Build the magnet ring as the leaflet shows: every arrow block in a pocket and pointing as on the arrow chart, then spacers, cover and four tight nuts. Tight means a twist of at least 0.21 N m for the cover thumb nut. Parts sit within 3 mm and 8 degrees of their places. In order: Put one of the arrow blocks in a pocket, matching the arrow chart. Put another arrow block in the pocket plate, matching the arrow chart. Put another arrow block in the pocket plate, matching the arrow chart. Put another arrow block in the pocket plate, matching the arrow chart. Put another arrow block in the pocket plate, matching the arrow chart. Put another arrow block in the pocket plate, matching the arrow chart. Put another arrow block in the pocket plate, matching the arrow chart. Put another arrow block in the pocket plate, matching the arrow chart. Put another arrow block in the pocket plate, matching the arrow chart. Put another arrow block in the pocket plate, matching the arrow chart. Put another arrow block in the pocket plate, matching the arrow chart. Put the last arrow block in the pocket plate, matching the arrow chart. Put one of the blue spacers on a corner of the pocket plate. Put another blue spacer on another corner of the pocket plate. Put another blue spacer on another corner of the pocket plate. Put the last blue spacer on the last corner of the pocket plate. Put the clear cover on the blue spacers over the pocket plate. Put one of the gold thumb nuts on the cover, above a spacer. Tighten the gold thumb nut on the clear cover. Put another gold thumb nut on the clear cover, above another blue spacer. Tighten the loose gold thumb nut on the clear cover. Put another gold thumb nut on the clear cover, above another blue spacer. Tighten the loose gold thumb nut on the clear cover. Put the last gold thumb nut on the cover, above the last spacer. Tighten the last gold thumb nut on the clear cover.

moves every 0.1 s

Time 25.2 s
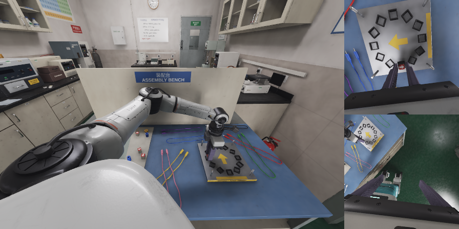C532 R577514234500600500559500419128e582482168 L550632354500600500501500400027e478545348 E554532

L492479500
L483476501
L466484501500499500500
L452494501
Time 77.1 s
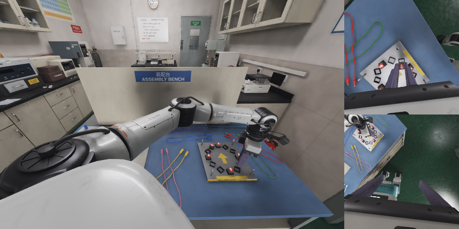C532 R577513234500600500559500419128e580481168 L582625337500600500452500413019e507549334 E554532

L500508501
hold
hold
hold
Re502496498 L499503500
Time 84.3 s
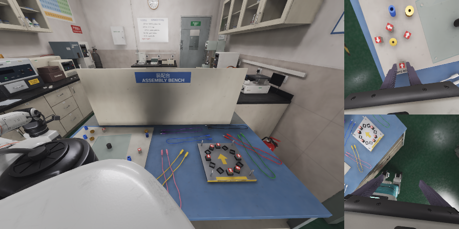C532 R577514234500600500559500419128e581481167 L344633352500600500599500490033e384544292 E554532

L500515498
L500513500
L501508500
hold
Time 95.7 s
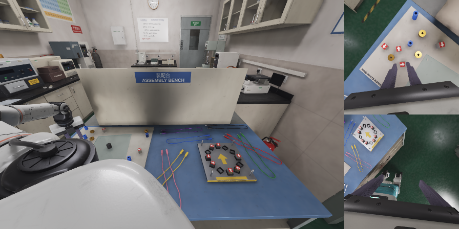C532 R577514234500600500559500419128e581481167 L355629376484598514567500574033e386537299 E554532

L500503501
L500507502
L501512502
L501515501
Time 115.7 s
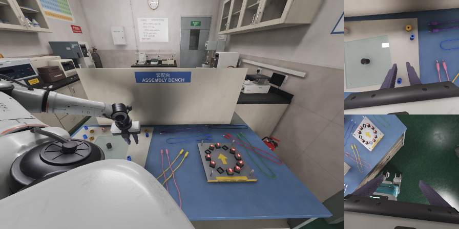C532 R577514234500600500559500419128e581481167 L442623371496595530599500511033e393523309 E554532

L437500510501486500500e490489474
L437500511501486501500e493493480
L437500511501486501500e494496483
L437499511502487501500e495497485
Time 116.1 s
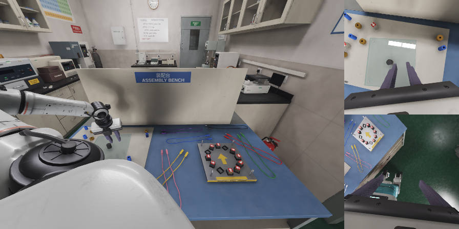C532 R577514234500600500559500419128e581481167 L410623376489595530594500535033e389520299 E554532

L437499510502487502500e497500491
L437500510501486501500e497503494
L437500510501486501500e498506499
L437500510502486502500e498508500
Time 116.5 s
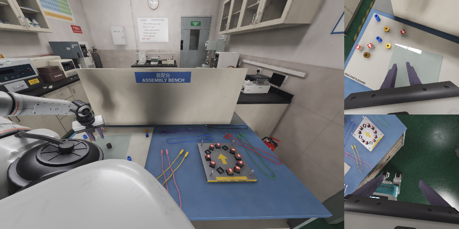C532 R577514234500600500559500419128e581481167 L382623380482594529584500553033e388521296 E554532

L438499510502486502500
L438499510501486501500
L438500509501486501500
L442501509501487502500
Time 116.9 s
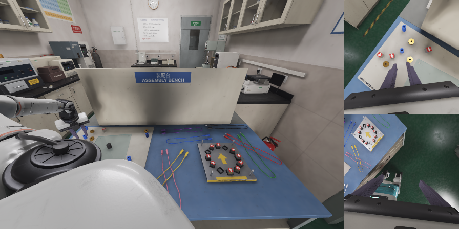C532 R577514234500600500559500419128e581481167 L355623384475593525571500570033e388528300 E554532

L453505507501490502500
L467510506501493502500
L482513504500496501500e504517511
L494513502500498501500e502512506
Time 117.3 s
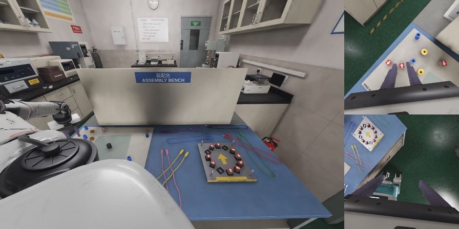C532 R577514234500600500559500419128e581482167 L343628386472593523564500577033e389536306 E554532

L499509500
hold
hold
hold
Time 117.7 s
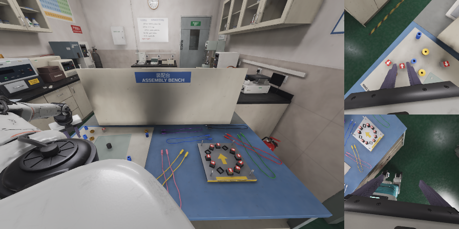C532 R577514234500600500559500419128e581481167 L342629386471593523564501577033e390537307 E554532

L500507500
L501514500
L501515500
L500513500
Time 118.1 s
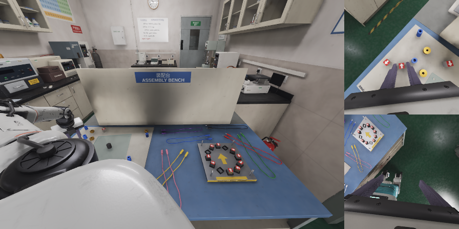C532 R577514234500600500559500419128e581481167 L343635386471593523564501577033e390539308 E554532

L500508500500501500500
hold
hold
L500499500500500500467
hold
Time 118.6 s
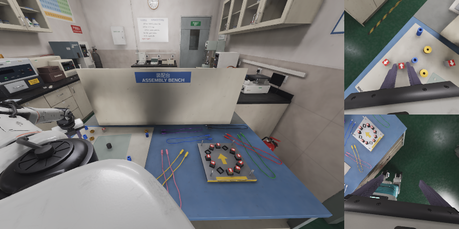C532 R577514234500600500559500419128e581481167 L343636386471593524565501576033e390541309 E554532

hold
hold
hold
hold
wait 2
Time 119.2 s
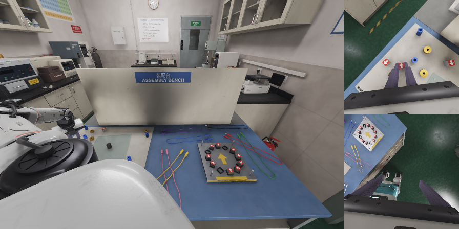C532 R577514234500600500559500419128e581481167 L343636386471593524565501576019e390541309 E554532

L500493500
L501483500
L506471498500501500500
L515463497500503500500e494474482
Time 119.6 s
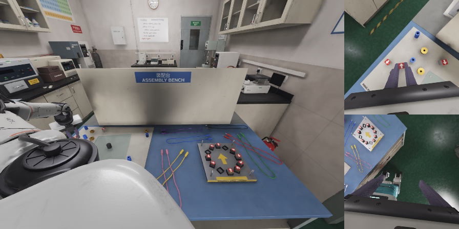C532 R577514234500600500559500419128e581481167 L344629386471593524565501576019e389535306 E554532

L532470495500507500500e494472478
L547482494500511500500e495475477
L557493493500513499500e498477482
L561499491500514499500e500481487
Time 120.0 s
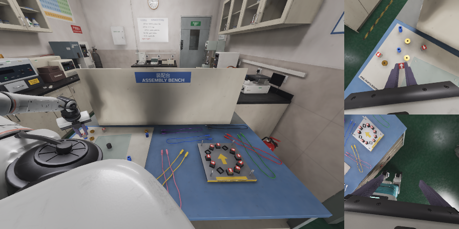C532 R577514234500600500559500419128e581481167 L366619383475593529577501563019e388524298 E554532

L562501490500514499500e501484490
L563501491500514499500e501489494
L563501491499514499500e501493498
L562501491499514499500
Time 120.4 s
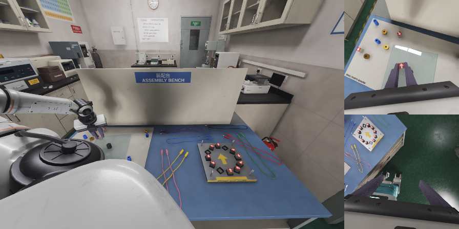C532 R577514234500600500559500419128e581481167 L393620379482593533589501546019e388518295 E554532

L562501491500514499500
L562501490500514499500
L562501490499514499500
L562500491500515499500e504507514
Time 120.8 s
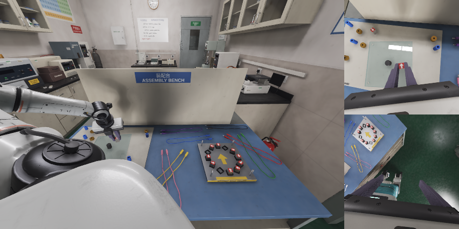C532 R577514234500600500559500419128e581481167 L421620375490593536597501525019e390517298 E554532

L562500490500515500500e504510517
L562500490500514500500
L562500490500514499500
L562500490500514499500
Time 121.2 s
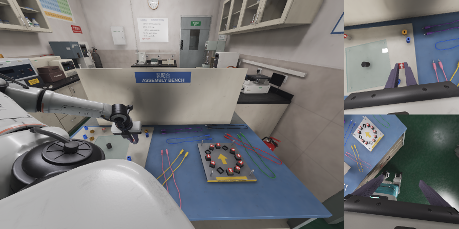C532 R577514234500600500559500419128e581481167 L448620370498593538600501503019e393521308 E554532

L562500490500514500500
L561500491500514500500
L561500490500514499500
L562500490500514499500
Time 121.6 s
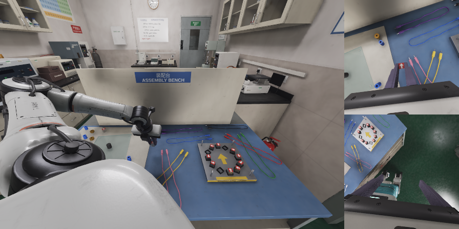C532 R577514234500600500559500419128e581481167 L475620366506593537598500482019e401529323 E554532

L562500490500514500500
L562500490500514500500
L562500491500514499500
L562500493500514499500
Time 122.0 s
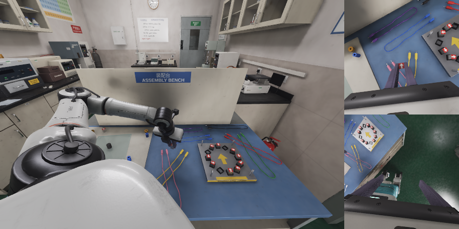C532 R577514234500600500559500419128e581481167 L503620362514593534592500462019e417542338 E554532

L562499496500515499500
L562499499500515499500e549518519
L562500503500514499500e550516515
L562499507501514499500e549514511
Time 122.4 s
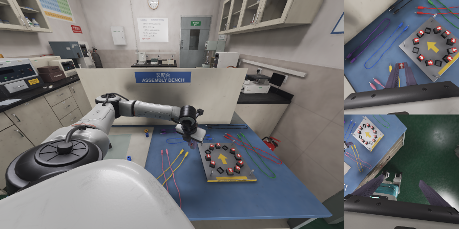C532 R577514234500600500559500419128e580481167 L531620362521593530582500442019e439551347 E554532

L560500510501514499500
L560500513501514499500
L560500515500514499500
L559499516500514499500
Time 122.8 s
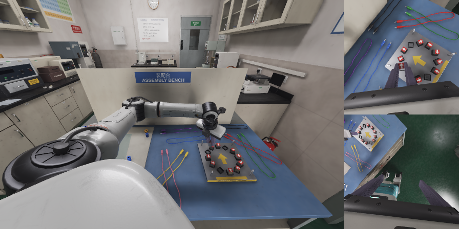C532 R577514234500600500559500419128e581481167 L554620367526593525569500428019e461556349 E554532

L557499516501514499500
L554501515501513499500
L543507512501510499500
L530513509501506498500
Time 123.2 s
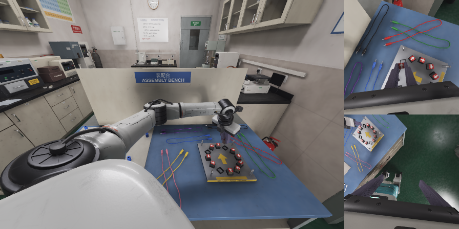C532 R577514234500600500559500419128e580481167 L579622373531593519553500415019e483557345 E554532

L515516506501503498500
L504515504
L499509502
L499503500500500500500
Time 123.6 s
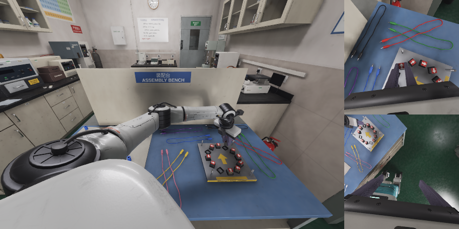C532 R577514234500600500559500419128e581481167 L581627374533592520551500414019e487559343 E554532

hold
hold
L499503500
L499507499
L499509499
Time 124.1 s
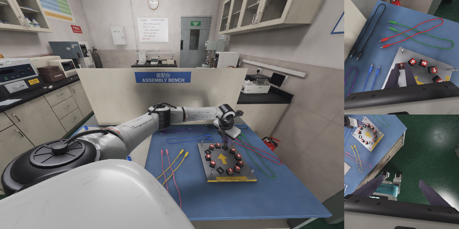C532 R577514234500600500559500419128e581481167 L581628374532593519551500414019e486560343 E554532

L499509499
L499508499
L500508499
L500507500
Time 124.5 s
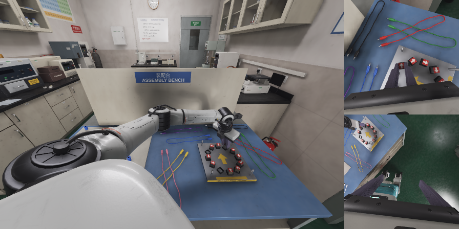C532 R577514234500600500559500419128e581481167 L581632373532593519551500414019e486562343 E554532

L500506500500500501500
L500503500
L500501500500500500500
hold
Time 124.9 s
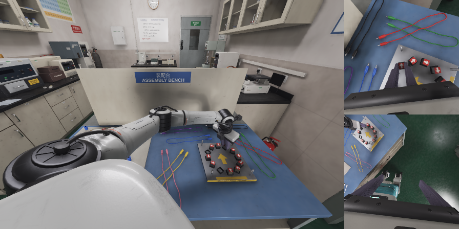C532 R577514234500600500559500419128e581481167 L581634373532593519551500414019e487562342 E554532

hold
L500500500500500500514
L500500500500500500508
hold
hold
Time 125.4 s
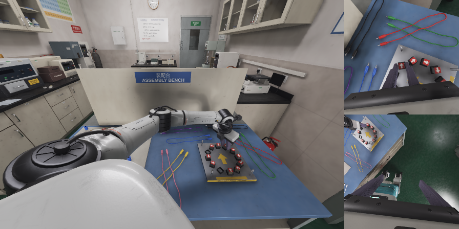C532 R577514234500600500559500419128e581481167 L581634373532593519551500414027e487562342 E554532

hold
hold
L500496500
L500488500
L500477501
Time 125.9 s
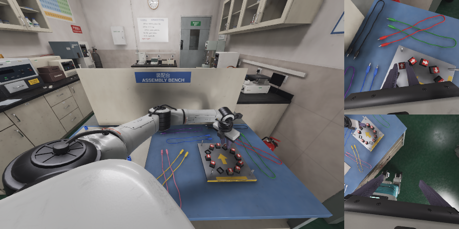C532 R577514234500600500559500419128e581481167 L581630374532593519551500414027e487561342 E554532

L500468500
L500467500
L500476500
L500487500
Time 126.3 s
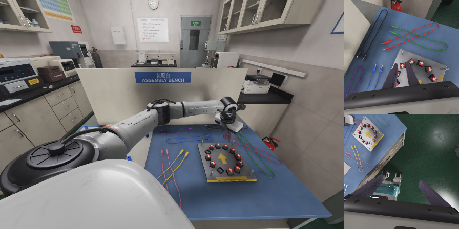C532 R577514234500600500559500419128e581481167 L581618374532593519552500414027e486556344 E554532

hold
L500499500
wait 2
B500500497
B500500489
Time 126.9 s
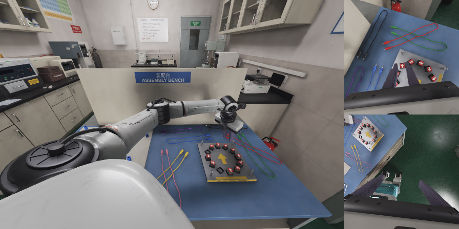C532 R577514234500600500559500419128e580481167 L581618374532593519551500414027e486556344 E554532

B500500477
L501500499 B500500465
L502500499 B500500454
R501500499 L502500499 B500500445
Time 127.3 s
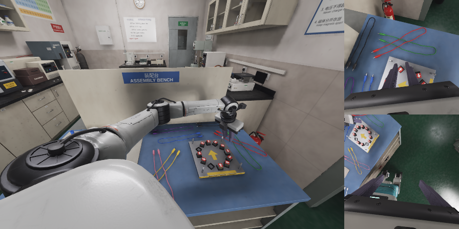C532 R577514234500600500559500419128e581481167 L581618374532593519551500414027e486556344 E554532

B500500438
R500500499 B500500432
B500500427
L500500499 B500500425
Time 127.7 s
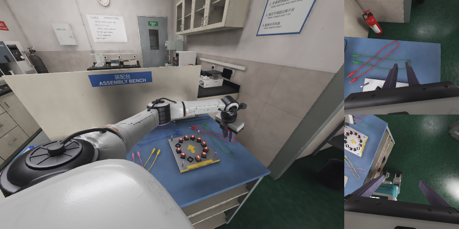C532 R577514233500600500559500419128e581481167 L581618373532593519551500414027e486556344 E554532

R500500499 B500500425
L500500500 B500500427
B500500430
B500500436
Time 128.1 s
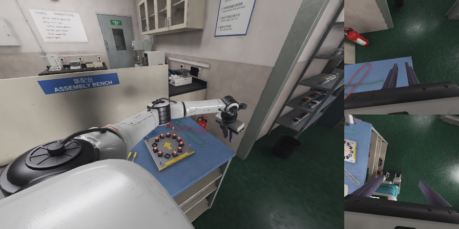C532 R577514233500600500559500419128e581482167 L581618373532593519551500414027e487556344 E554532

B500500444
L499499501 B500500453
R499500501 B500500464
L499500501 B500500475
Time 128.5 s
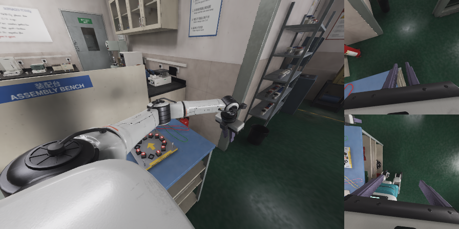C532 R577514233500600500559500419128e580482166 L581618373532593519551500414027e488556344 E554532

B500500487
R500500502 L498501501 B497500496
B487500500
B473500501
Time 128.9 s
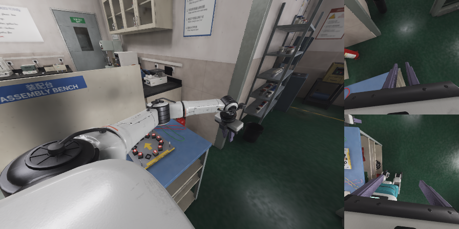C532 R577514234500600500559500419128e580481167 L580618373531593519552500414027e485556344 E554532

L499497498 B460500500
B450500500
B443500500
B440500500
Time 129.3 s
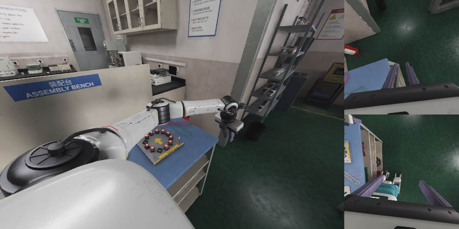C532 R577514234500600500559500419128e578481165 L581618374532593519551500414027e483556342 E554532

B442500500
B446500500
B454500500
B465500500
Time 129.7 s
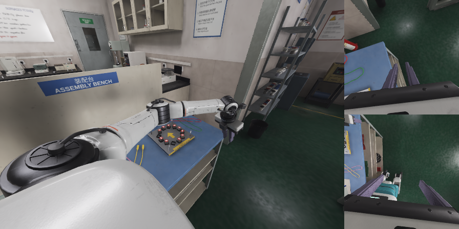C532 R577514234500600500559500419128e581482168 L581617374532593519551500414027e486556345 E554532

B478500500
B491500501
B500500509
B502500523
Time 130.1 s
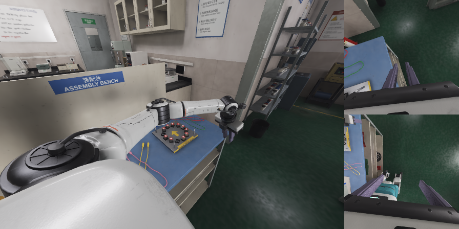C532 R577514234500600500559500419128e581481167 L581617374532593519551500414027e486556345 E554532

L499501501 B501500538
B499500551
L498499501 B499500561
R499500501 L499500501 B499500567
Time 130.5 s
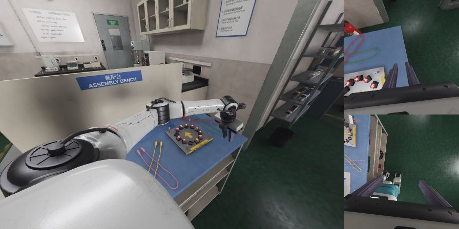C532 R577514234500600500559500419128e581481167 L580618374532593519551500414027e486556345 E554532

R500500501 B500500569
B500500567
B500500561
B500500551
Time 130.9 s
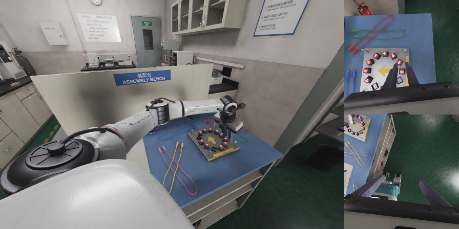C532 R577514234500600500559500419128e581481167 L580618374532593519551500414027e485556344 E554532

B500500539
L501500499 B500500524
hold
R501500498 L502500499
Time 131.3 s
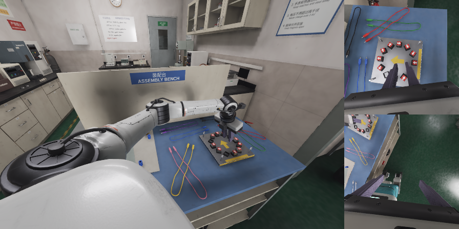C532 R577514234500600500559500419128e581481167 L580618374532593519551500414027e486556344 E554532

hold
hold
hold
L492500501500497500506
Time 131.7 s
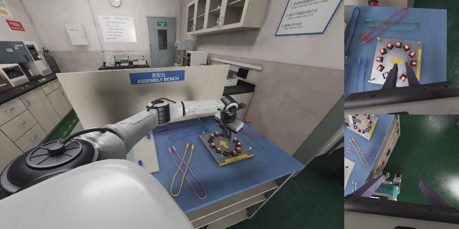C532 R577514234500600500559500419128e581482167 L581618374532593519551500414027e486556344 E554532

L481500502500494500500
L465502504499490501500
L450502505499485501500
L441502506499482501500
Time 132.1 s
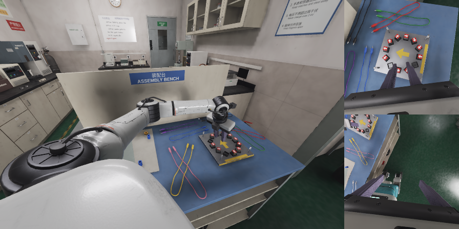C532 R577514234500600500559500419128e581482167 L566618375528593524564500423033e473556348 E554532

L437502506498481501500
L436503506498480502500
L436503506498480502500
L436502505498480501500
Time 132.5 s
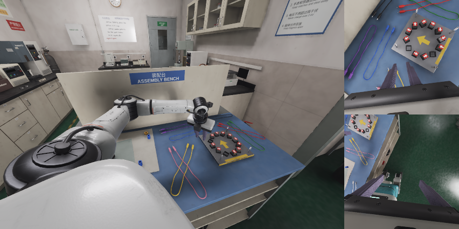C532 R577514234500600500559500419128e581482167 L538619378519594529584500446033e451554349 E554532

L435502505498480501500
L436502506498480501500
L436502506498480501500
L436502505498480501500
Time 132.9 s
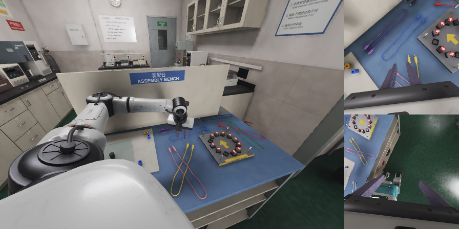C532 R577514234500600500559500419128e581482167 L510620380509594531596499473033e430548345 E554532

L436502505497480501500
L436502505497480501500
L436502504498480501500
L436502504498480501500
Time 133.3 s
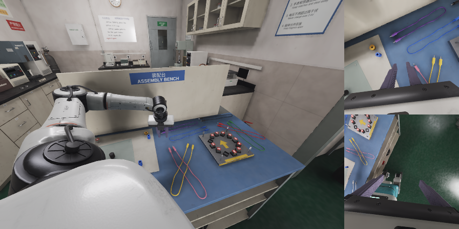C532 R577514234500600500559500419128e581482167 L481621382499596530600499504033e414539336 E554532

L437502504498480500500e472481476
L436503504498480500500e474485475
L437502504498481500500e477484475
L437502504499481500500
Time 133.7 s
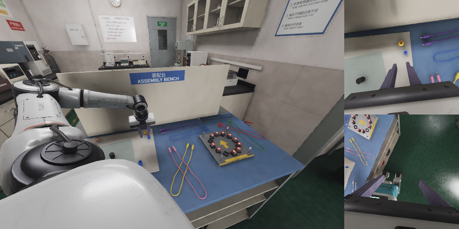C532 R577514234500600500559500419128e581481167 L457621384492596526595499530033e402531325 E554532

L437502504499480500500
L437502504498480500500
L437502504498480500500
L437501504499480500500
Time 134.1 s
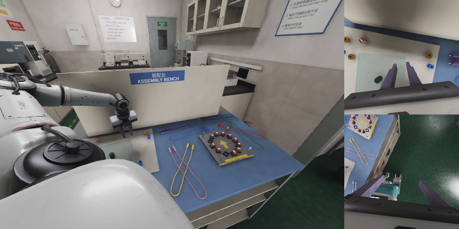C532 R577514234500600500559500419128e581482167 L425623386485597519579500561033e397525316 E554532

L437501504499481499500e492498487
L437502504499481499500e494502491
L438502504499480499500e496504495
L439501504499481500500
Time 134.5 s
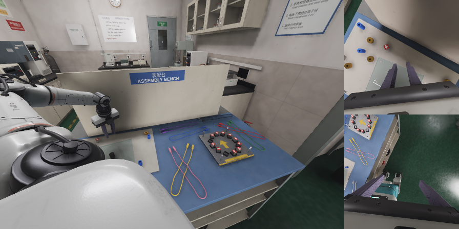C532 R577514234500600500559500419128e581481167 L401623387483598514561500579033e394525312 E554532

L443503503500482500500
L454507503500485500500
L467511502500489500500
L482514502500495500500
